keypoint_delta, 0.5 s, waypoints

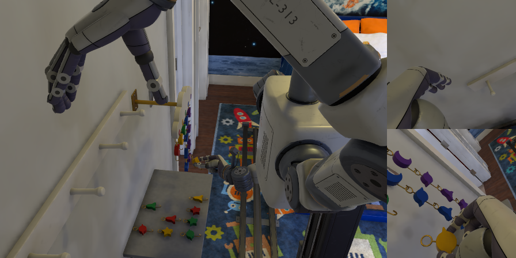R 19 864 1120, -95 17 27, 30 20 93, 18, tips 15 22 124, 15 65 126, 7 45 63, -10 42 56, -22 42 51. L -101 199 395, 0 100 0, 100 0 -1, 96, tips 15 12 123, 21 -106 124, 4 -106 125, -13 -107 122, -28 -104 102. Base. Camera 1120, 0 53 85, 100 0 0

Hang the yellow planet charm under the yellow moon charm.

R496468472502457510490452483t501513498i502488497m500500500r500500501l500500500 L500500500 B500500500
